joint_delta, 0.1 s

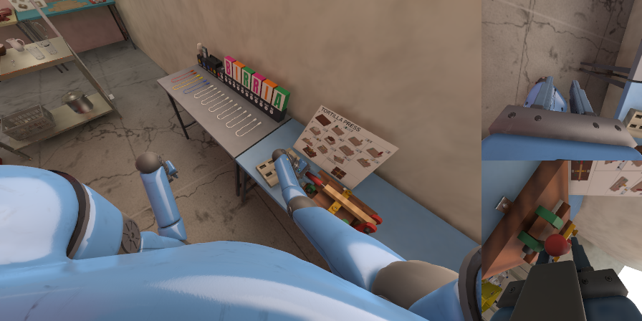R joints -12 28 48 -60 -108 -15, 520 -308 120, -24 -89 -39, 54 -45 71, 37. L joints 30 -5 131 0 -112 -161, 376 382 197, 21 11 -97, 73 -67 8, 34. Torso joints 808. Base. Camera 99 11 870, 53 8 -84, 16 -99 0

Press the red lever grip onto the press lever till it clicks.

R483563391522511551500 B500500500
